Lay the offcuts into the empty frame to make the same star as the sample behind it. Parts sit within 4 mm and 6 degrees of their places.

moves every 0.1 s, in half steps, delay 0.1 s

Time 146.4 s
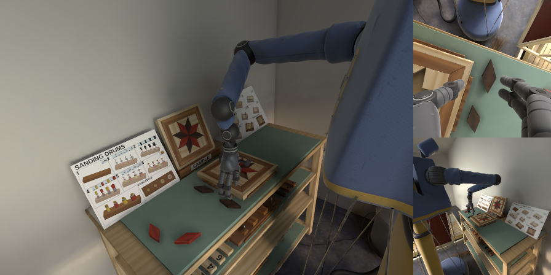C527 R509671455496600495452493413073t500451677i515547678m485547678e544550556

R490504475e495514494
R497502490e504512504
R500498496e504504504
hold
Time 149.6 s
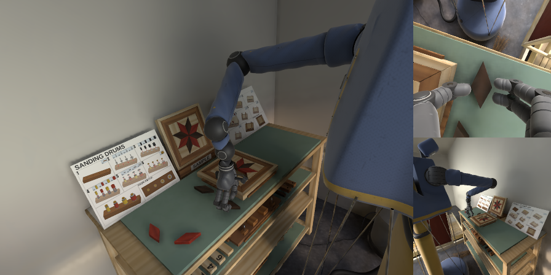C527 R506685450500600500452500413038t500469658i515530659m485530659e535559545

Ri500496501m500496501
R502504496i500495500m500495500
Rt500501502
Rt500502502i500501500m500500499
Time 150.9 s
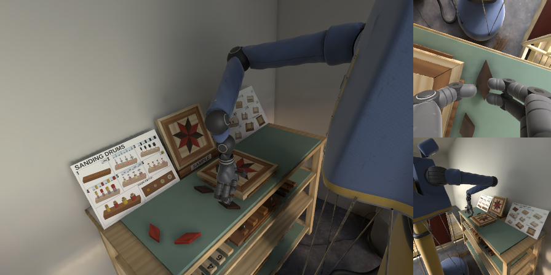C527 R507677453499600500448500415017t500479656i515518658m485518658e537552549

R548480610502544500500t500498502i500503502e586452586
R551494616504548500500e583444577
R548502612506546503500e587462568
R548510604511542505500e584490561
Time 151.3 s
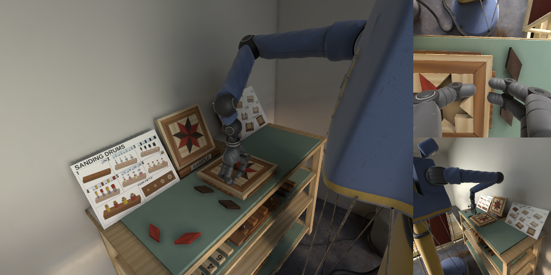C527 R516671475498600502425500434022t500477658i515521660m485521660e554543565

R540516589513536507500e568502546
R532520567509528505500
R520518542506518501500
R510516521504510500500
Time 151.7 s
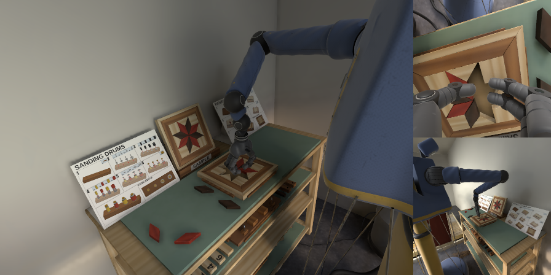C527 R525674495495600508410499456022t500477659i515521660m485521660e569542576

R503508506
hold
R502498496
hold
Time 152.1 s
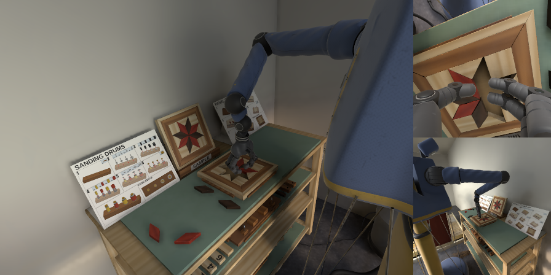C527 R526677498496599510408500460022t500477659i515521660m485521660e571544577

hold
R498488500500498500500t500493500i500508500m500508500
R494480503498492500500t500490500i500511500m500511500
R487472507496480496500t500491500
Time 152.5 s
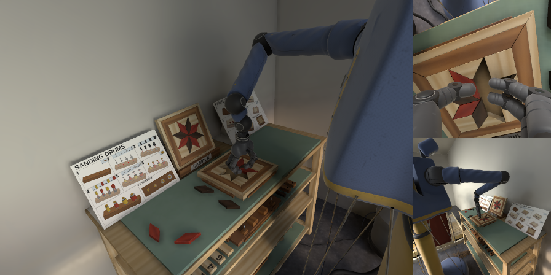C527 R526676498496599510408500460025t500475659i515523660m485523660e571543577

R477470516493466493500
R466474525489452493500e534470519
R459482530483444493500
R459490534471444495500
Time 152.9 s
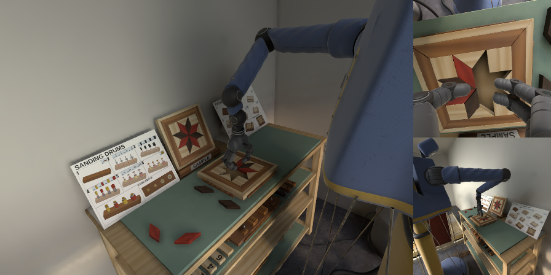C527 R521671501498600504420501440043t500466658i515532660m485532660e575538579

R461494532461448496500
R471494529464458499500
R478494520474468502500
R485494509484480503500
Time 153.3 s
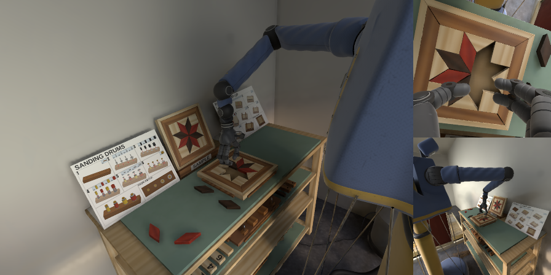C527 R514670508504598482447487416043t500466659i515532660m485532660e586538584

R492496501
R498498498498498500500
hold
R502498498
